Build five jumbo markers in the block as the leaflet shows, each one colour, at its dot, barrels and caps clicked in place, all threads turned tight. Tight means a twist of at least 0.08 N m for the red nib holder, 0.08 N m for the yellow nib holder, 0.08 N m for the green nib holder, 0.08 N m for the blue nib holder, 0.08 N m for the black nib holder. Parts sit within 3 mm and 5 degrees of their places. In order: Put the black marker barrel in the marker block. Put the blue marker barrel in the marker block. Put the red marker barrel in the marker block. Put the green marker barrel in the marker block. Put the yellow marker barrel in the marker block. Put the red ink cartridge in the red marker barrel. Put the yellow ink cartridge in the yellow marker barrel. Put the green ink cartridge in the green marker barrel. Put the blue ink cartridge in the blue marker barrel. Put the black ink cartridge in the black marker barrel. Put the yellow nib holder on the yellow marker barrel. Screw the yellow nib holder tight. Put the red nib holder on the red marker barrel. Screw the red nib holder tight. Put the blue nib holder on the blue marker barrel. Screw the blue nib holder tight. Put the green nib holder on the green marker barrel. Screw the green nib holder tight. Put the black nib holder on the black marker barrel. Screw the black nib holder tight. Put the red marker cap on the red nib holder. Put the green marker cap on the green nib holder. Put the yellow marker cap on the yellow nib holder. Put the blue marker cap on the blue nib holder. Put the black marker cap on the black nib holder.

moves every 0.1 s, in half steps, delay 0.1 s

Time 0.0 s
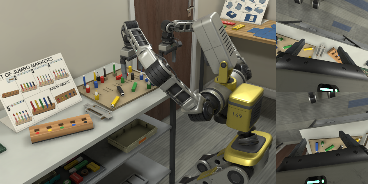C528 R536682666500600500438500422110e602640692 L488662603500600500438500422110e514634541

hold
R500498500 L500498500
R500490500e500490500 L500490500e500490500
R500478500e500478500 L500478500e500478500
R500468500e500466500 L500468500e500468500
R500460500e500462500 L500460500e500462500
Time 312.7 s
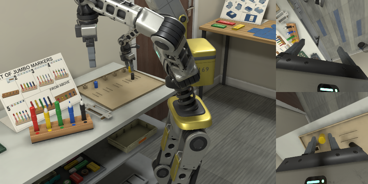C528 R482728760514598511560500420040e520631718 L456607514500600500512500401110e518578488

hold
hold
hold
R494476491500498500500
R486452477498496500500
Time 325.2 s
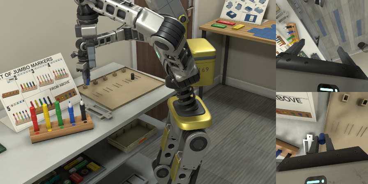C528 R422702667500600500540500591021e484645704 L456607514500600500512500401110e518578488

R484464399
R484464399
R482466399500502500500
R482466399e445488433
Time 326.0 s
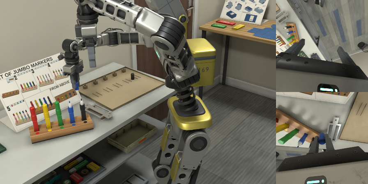C528 R414687624500600501541499591021e461643678 L456607514500600500512500401110e518578488

R482480399
R484488407
R490504431500502500500
R493518461
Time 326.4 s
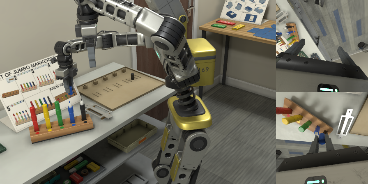C528 R411683602500600500541500591021e454641659 L456607514500600500512500401110e518578488

R496516484
R499506496
hold
hold
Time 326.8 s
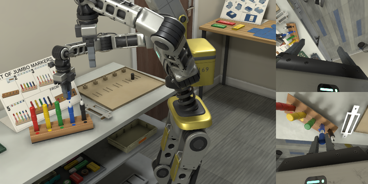C528 R410685597500600500542500591021e453641654 L456607514500600500512500401110e518578488

R502508500
R502516500
R502520500
R500520500
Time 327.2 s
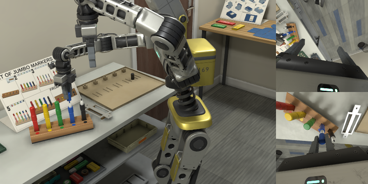C528 R410688597500600500542500591021e453642654 L456607514500600500512500401110e518578488

R500524500
R500530502
R500532500
R500530500
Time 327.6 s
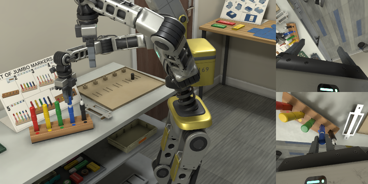C528 R410693597500600500542500591021e453645654 L456607514500600500512500401110e518578488

R500524500
R500518500
R500520500
R500524502500500500500
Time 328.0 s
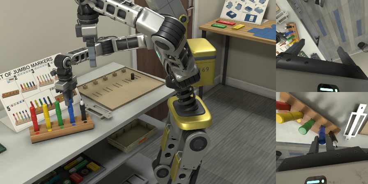C528 R410696597500600500542500591021e454646654 L456607514500600500512500401110e518578488

R500524502
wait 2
R500512502
R500504502502500500516
R500502500
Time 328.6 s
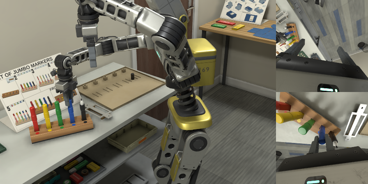C528 R410696597500600500542500591021e454647654 L456607514500600500512500401110e518578488

R500500500
hold
R500494500
R500474502
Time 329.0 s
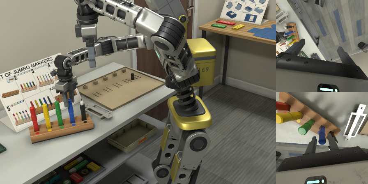C528 R410697597500600501542500591037e454647654 L456607514500600500512500401110e518578488

R505452511
R523456544
R543476576500500498503
R551492595
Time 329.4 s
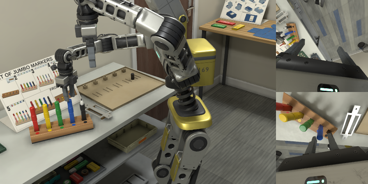C528 R412689601499600500542500591037e454644659 L456607513500600500512500401110e518578488

R554498596
R556504596500498500500
R556508596
R556510598
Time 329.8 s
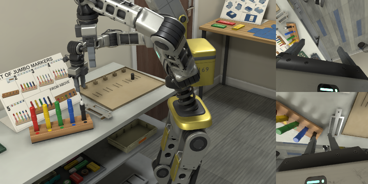C528 R423688621499600500542500591040e463645681 L456607514500600500512500401110e518578488

R554512596
R554512596
R554512596
R554512596
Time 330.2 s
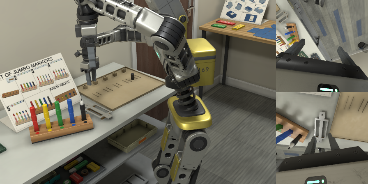C528 R435690641499600500541501591040e478644699 L456607514500600500512500401110e518578488

R554514596500498498500
R553514594
R553514594
R553514594
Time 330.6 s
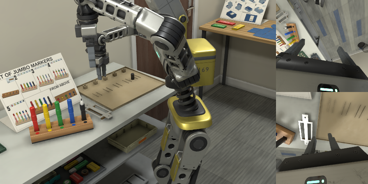C528 R446693662500600499541501591040e498639712 L456607514500600500512500401110e518578488

R554514596
R553516594
R553516594
R553518594502498500500e586464500
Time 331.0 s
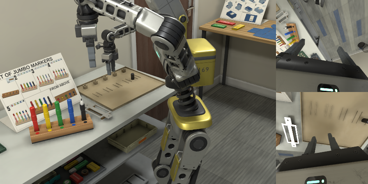C528 R458696682500600499541501591040e520630718 L456607514500600500512500401110e518578488

R553518594
R551520595
R553520594
R553522594
